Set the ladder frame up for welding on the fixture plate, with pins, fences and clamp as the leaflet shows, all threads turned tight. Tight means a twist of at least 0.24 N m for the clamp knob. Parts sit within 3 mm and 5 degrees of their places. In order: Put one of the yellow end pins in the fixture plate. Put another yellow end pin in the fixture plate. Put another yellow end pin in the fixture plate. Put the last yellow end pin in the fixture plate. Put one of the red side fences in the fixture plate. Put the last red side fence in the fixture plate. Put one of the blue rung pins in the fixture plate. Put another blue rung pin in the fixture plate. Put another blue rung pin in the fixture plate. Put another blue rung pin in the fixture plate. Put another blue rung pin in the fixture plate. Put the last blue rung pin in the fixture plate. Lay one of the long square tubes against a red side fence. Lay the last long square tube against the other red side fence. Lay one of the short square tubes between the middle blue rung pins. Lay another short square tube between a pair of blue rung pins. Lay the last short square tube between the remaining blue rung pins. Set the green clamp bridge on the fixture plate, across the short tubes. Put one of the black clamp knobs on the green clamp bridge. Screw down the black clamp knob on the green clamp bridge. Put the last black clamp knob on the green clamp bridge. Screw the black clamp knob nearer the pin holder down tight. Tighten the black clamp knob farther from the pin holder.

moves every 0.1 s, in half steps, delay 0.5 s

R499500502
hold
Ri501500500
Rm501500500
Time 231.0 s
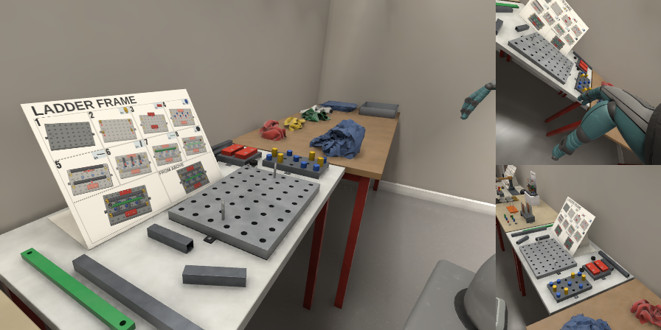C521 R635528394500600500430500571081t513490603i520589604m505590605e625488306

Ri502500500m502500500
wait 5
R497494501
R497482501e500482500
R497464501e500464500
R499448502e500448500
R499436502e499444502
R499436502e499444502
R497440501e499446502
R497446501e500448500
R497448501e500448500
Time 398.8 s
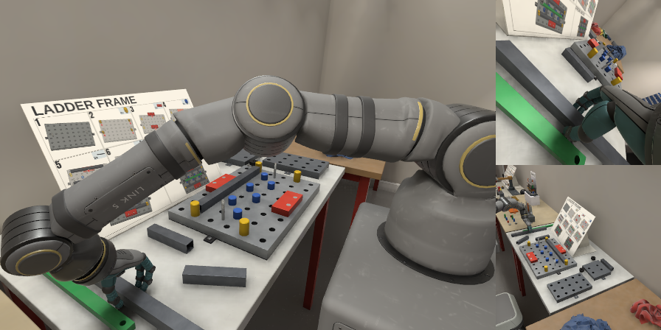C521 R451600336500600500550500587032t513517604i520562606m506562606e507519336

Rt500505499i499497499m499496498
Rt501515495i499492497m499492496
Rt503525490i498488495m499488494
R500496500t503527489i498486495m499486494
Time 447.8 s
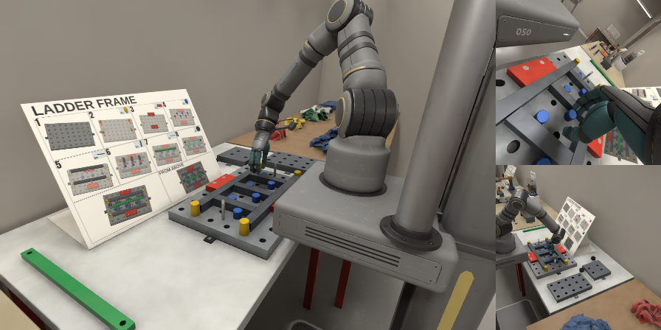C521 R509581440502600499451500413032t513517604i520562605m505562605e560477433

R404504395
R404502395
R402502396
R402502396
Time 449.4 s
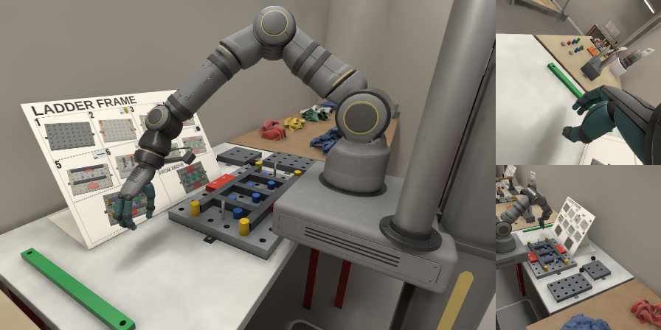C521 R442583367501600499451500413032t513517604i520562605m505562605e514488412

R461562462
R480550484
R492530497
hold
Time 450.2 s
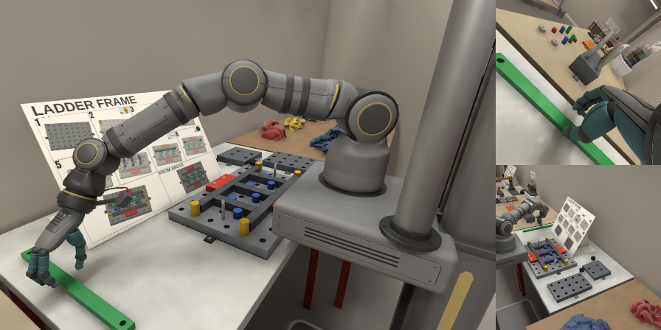C521 R420595342501600500450500413032t513517604i520562605m505562605e498515388

R501498503
R502498505
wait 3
R500508500
R502518501
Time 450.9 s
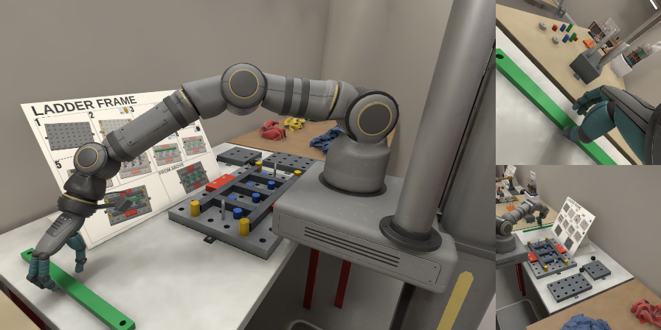C521 R419596342500600500450500413032t513517604i520562605m505562605e498516387

R502528501
R501530503
R501520503
hold
hold
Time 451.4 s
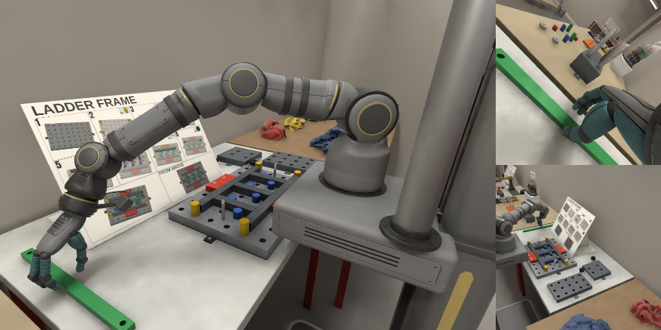C521 R419596342500600500450500413032t513517604i520562605m505562605e498516388

Rt500502500i500497500m500497500
Rt500504500i500495500m500495500
hold
Rt500504500i500495500m500495500
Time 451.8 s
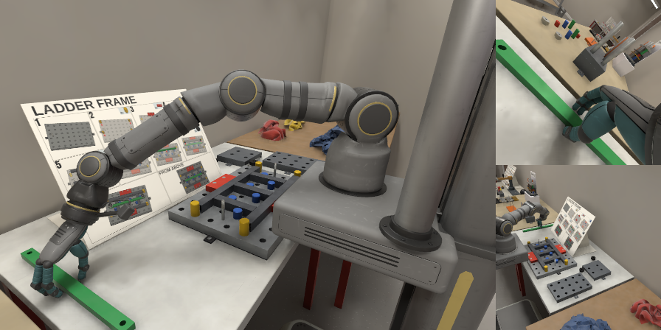C521 R419601342500600500450500413032t513517604i520562605m505562605e497520387

Rt500504500i500495500m500495500
Ri500495500m500495500
Rt500504500i500497500m500499500
Rt499500500i500499500m500499500
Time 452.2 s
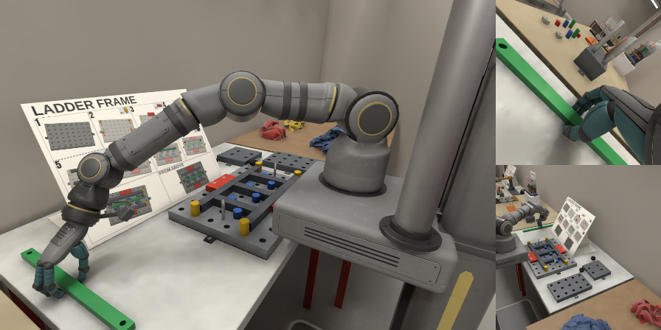C521 R420601342500600500450500413027t513519604i520559605m505559605e497520387

R501500503t500509498i499495498m500495498
Rt501518495i499490497m500490496
R501498503t502524491i498487495m499487494
R501490503
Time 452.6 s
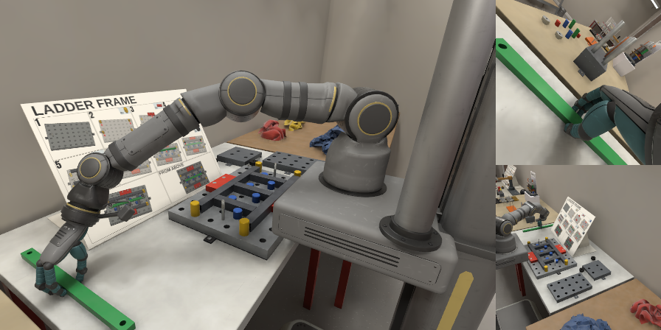C521 R420601342500600500450500413020t513522605i520554606m505555606e497520387

R499478502t502523491i498486495m499487494
R499458502
R500440500t503523491
R502440501m500488495
R502448501
R501466503
hold
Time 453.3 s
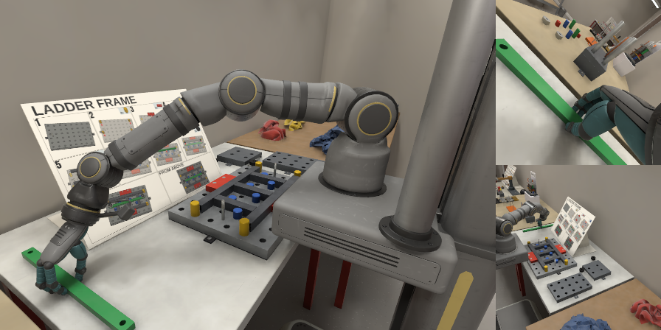C521 R420601342501600500450500413016t513524604i520553605m505553605e497519388

hold
hold
R502480501500498500500
R507466505500496500500
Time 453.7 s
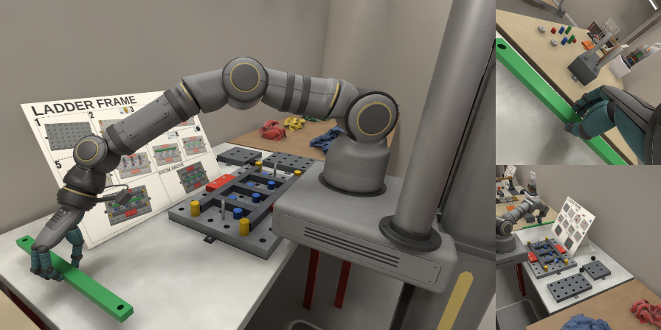C521 R419592342500600500450500413016t513524604i520553605m506553605e498513388

R524450515500488500500
R548444530500478500500
R577450547499466502500
R600460560499458502500
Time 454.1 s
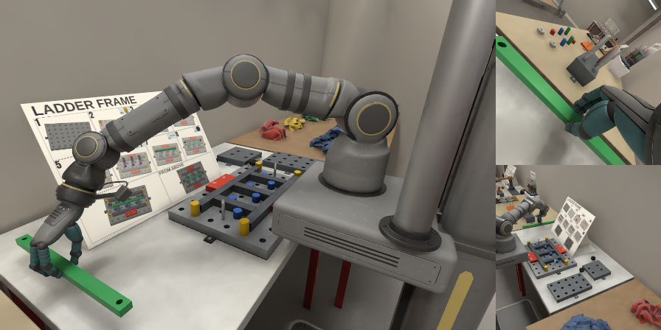C521 R419591342500600500450500413016t513524604i520553605m506553605e498512388

R615470570500452500500
R622474574501450498500
R623476577501450498500e552444562
R622478579499450497500e555450554
